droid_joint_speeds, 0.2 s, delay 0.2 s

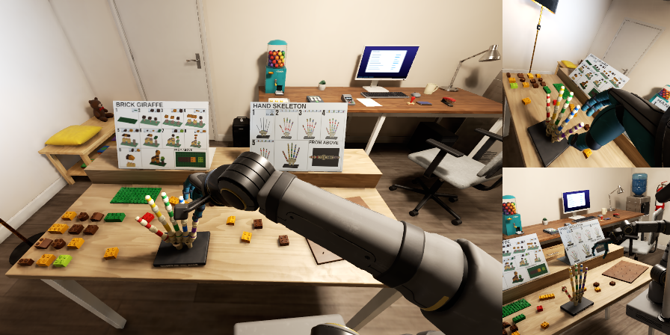R joints -65 -30 -16 118 -20 43 41, 318 259 1085, 3 37 -93, 92 35 16, 45, tips 13 11 105, 20 68 105, 5 68 105. Torso joints 431. Base. Camera 25 152 1415, 78 -6 -62, -7 -100 0

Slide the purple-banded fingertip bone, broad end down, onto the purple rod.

[0.00, -0.01, 0.00, 0.00, 0.00, 0.00, 0.00, 0.44, 0.000, 0.000, 0.000, 0.000, 0.000, 0.000, 0.000, 0.000, 0.000, 0.000, 0.000, 0.000, 0.00]
